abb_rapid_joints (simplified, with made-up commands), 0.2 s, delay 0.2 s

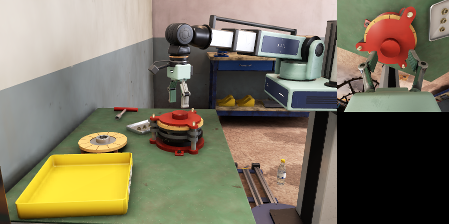R joints -34 96 84 84 0 -96 3, 567 349 148, 0 0 -100, 52 -86 0, 73. Torso joints 665. Base. Camera 545 1320 401, 6 -96 -28, -100 -6 0
MoveAbsJ [-34.1,96.5,83.6,83.6,-0.2,-96.3,2.8], v10, fine, tool0;
g_MoveTo 73.0;
Set_torso [665.2];
Set_base [0.0,0.0,0.0];

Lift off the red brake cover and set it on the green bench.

MoveAbsJ [-34.7,95.3,81.6,81.6,0.2,-95.1,4.7], v40, fine, tool0;
Set_base [0.0,0.1,0.0];
